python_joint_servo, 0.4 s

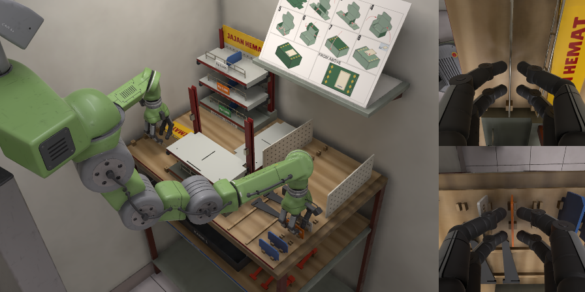R joints 27 17 34 40 144 111 -51, 540 -427 900, 0 0 -100, -98 20 0, 12, tips 19 -14 146, 18 14 146, -18 14 147, -18 -14 147. L joints 1 24 40 25 147 107 -47, 628 202 930, 2 -1 -100, 98 -20 2, 12, tips 19 14 147, 18 -14 147, -18 -14 146, -18 15 147. Torso joints 832. Base. Camera -357 -872 2062, 60 48 -64, 58 -81 -6
right.servo_j([0.465, 0.299, 0.599, 0.700, 2.512, 1.942, -0.893])
right.gripper.move(0.012)
right.move_thumb(0.019, -0.014, 0.146)
right.move_index(0.018, 0.014, 0.146)
right.move_middle(-0.018, 0.014, 0.147)
right.move_ring(-0.018, -0.014, 0.147)
left.servo_j([0.015, 0.417, 0.697, 0.445, 2.560, 1.863, -0.813])
left.gripper.move(0.012)
left.move_thumb(0.019, 0.014, 0.147)
left.move_index(0.018, -0.014, 0.147)
left.move_middle(-0.018, -0.014, 0.146)
left.move_ring(-0.018, 0.015, 0.147)
torso.move(0.832)
base.move(0.000, 0.000, 0.000)

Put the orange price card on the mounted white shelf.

right.servo_j([0.465, 0.302, 0.596, 0.699, 2.514, 1.939, -0.890])
right.gripper.move(0.010)
right.move_thumb(0.019, -0.012, 0.146)
right.move_index(0.018, 0.012, 0.146)
right.move_middle(-0.018, 0.011, 0.147)
right.move_ring(-0.018, -0.011, 0.147)
left.servo_j([0.015, 0.418, 0.695, 0.444, 2.561, 1.862, -0.812])
left.move_thumb(0.019, 0.015, 0.147)
left.move_middle(-0.018, -0.014, 0.147)
